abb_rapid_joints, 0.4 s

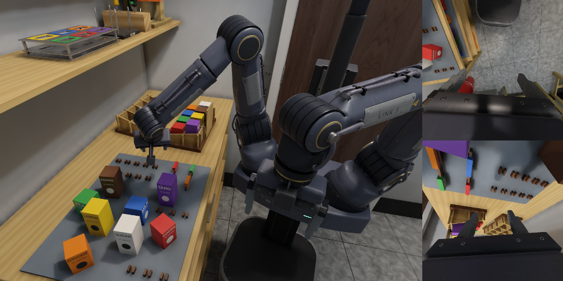R joints -27 27 -73 110 -29 59 119, 251 -499 148, -45 -37 -81, 63 -78 1, 63. L joints -41 36 -4 74 -14 83 41, 445 -33 267, 0 0 -100, 0 100 0, 110. Torso joints 498. Base. Camera 777 -37 655, -75 -34 -57, -44 89 5
T_ROB_R: MoveAbsJ [-27.2,26.9,-72.9,109.7,-29.2,58.6,119.1], vmax, fine, tool0;
T_ROB_R: g_MoveTo 62.6;
T_ROB_L: MoveAbsJ [-41.1,36.2,-3.5,73.8,-13.8,82.9,41.3], vmax, fine, tool0;
T_ROB_L: g_MoveTo 110.0;
Set_torso [497.8];
Set_base [0.0,0.0,0.0];

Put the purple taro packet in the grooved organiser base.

T_ROB_R: MoveAbsJ [-29.1,39.5,-67.0,99.8,-12.9,77.1,132.6], vmax, fine, tool0;
Set_base [-0.2,-0.1,0.0];
